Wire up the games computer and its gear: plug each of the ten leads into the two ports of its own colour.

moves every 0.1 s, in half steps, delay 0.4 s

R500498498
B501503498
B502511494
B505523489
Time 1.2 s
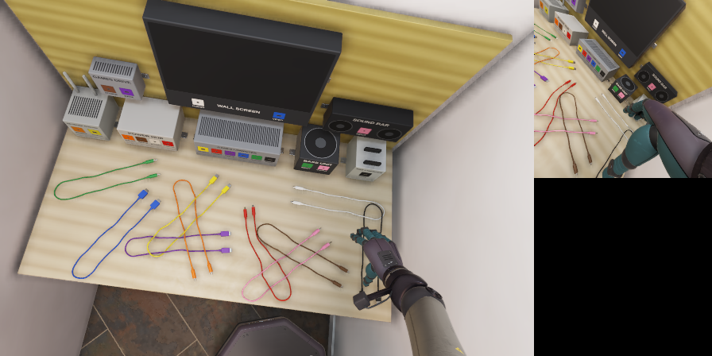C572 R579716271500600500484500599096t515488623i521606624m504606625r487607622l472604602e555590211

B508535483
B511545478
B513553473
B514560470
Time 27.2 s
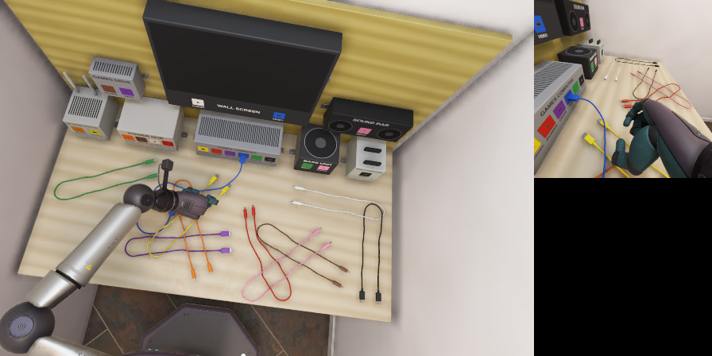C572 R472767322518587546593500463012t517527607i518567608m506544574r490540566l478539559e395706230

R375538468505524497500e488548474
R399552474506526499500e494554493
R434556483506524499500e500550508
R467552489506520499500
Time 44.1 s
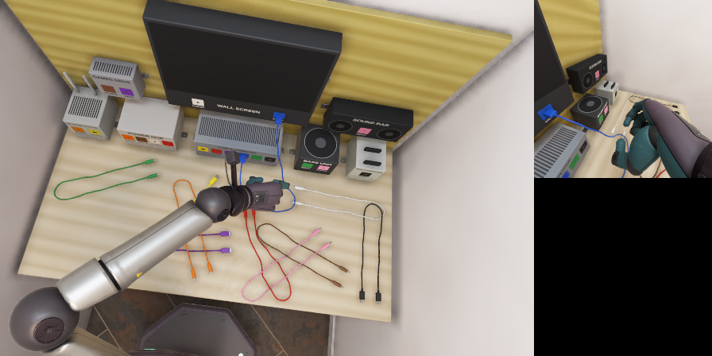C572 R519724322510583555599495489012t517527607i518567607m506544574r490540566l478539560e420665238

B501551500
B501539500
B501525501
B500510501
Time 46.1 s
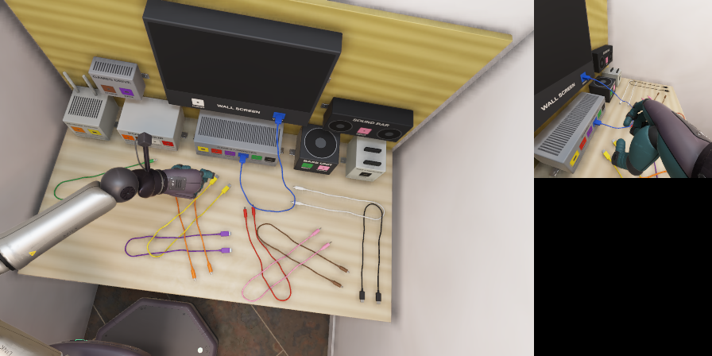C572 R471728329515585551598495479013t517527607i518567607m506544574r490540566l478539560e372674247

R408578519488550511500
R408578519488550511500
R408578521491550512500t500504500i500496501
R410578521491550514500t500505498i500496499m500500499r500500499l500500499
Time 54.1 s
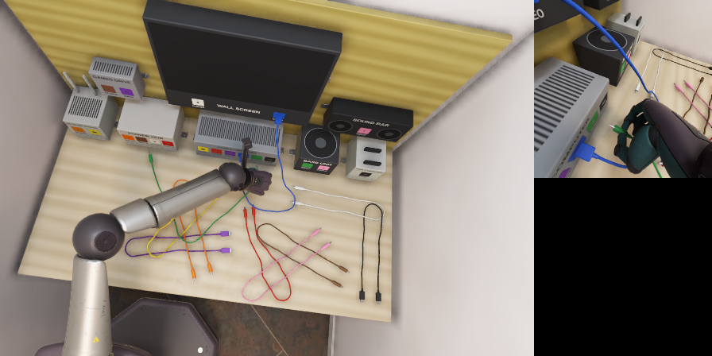C572 R515775344482590539596525488000t519537606i519556608m506545563r490543556l478542550e429691276

hold
hold
hold
hold
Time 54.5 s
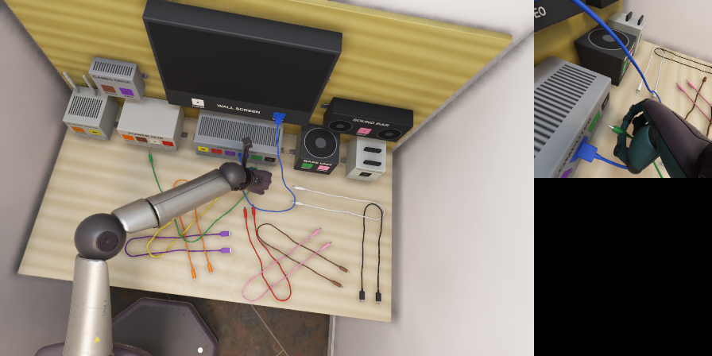C572 R515775344482590540596525489000t519536606i520556608m506545562r490544555l478542550e430691276

Rt500508496r500499501
hold
hold
hold
hold
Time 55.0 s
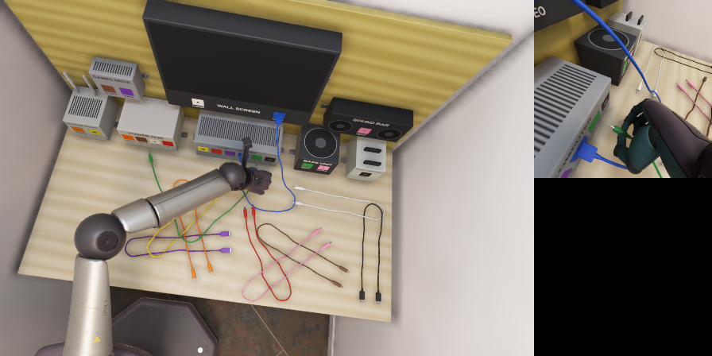C572 R515776344482590540596525489000t519536607i519556608m506545562r490544555l478542550e430691276

hold
R499500506498498499500
R499504515494496499500
R501504522492494500500
R502504524492494500500
R501502522
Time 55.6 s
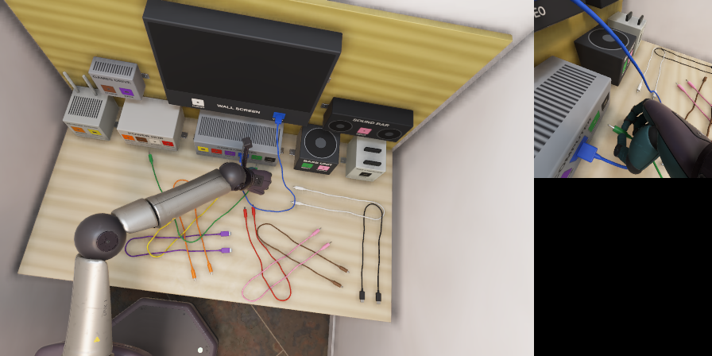C572 R515775344482590540596525489000t518536606i518556608m506545562r490543556l478542550e430691276

R500502518
R501500512500498500500
hold
hold
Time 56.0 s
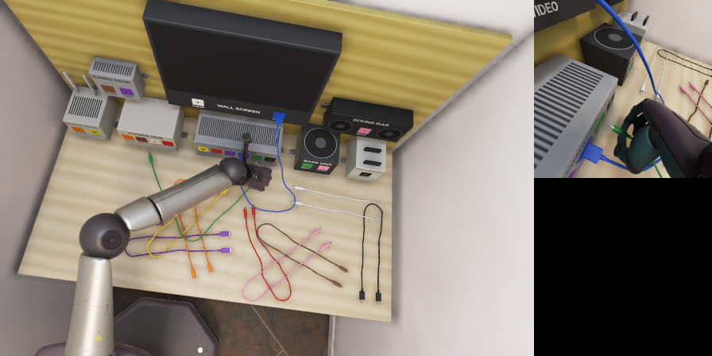C572 R515776347481591536597524490000t518536606i518556608m506545562r490543556l478542550e431695277

hold
hold
hold
hold
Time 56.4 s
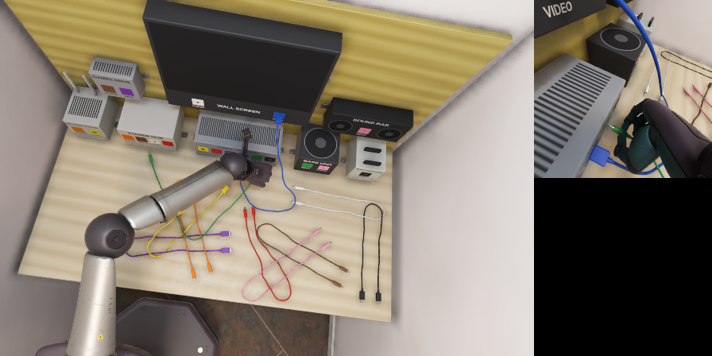C572 R515777350480592535597524491000t518536606i518556608m506545562r490543556l478542550e433697277

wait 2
R499496504
R500496510502502500500
Re501514504
R501496506504502501500
R500496502506502501500
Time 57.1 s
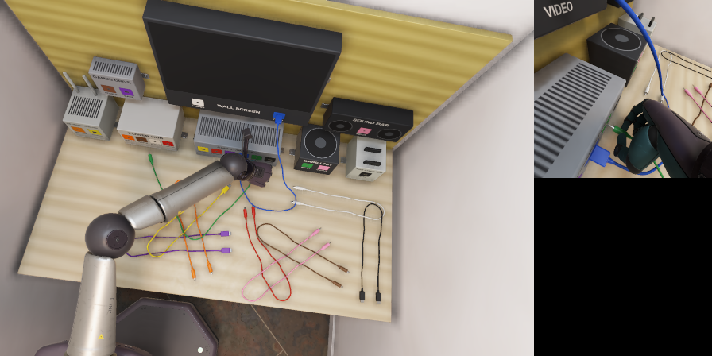C572 R515777350480592535597524491000t518536606i518556608m506545562r490543556l478542550e433697277

hold
R500496500506502499500
R500494500506502499500
R500494500508502498500
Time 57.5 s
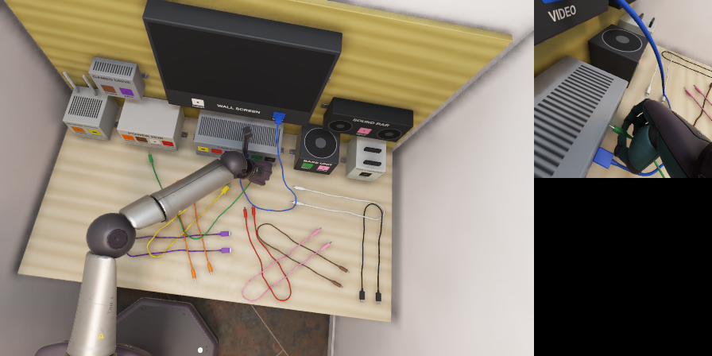C572 R515776351481591536597524491000t518536606i518556608m506545562r490543556l478542550e433698278

hold
R500496500506500501500
R500496500506502501500
R500496500506502501500t501509495i502491494m500500501
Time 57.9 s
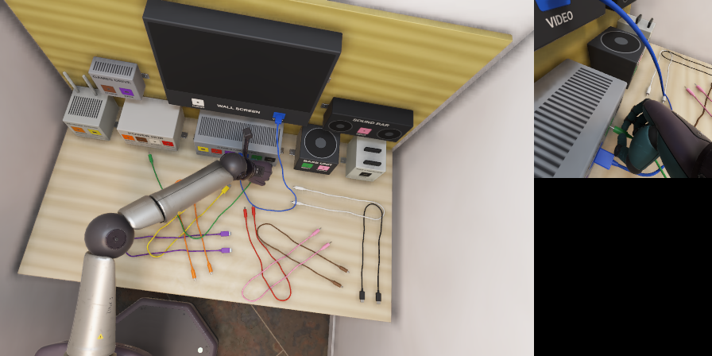C572 R515776352481590539597524490000t518536606i518556608m506545562r490543556l478542550e432697278

R500496500506502499500t501510495i502490494
hold
R500496500t501511494i502488493
R500496498502500500500t502513492i503487491
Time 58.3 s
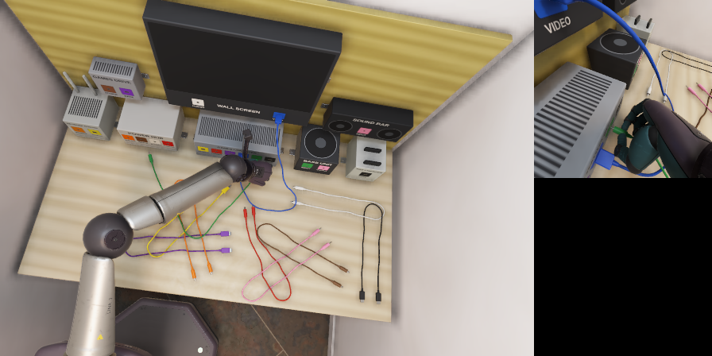C572 R516776352482589542596524490000t518536606i518556608m506545562r490543556l478542550e432696277

Rt502515491i502484489
Rt502516490i500482486
R500496498t502517490
hold
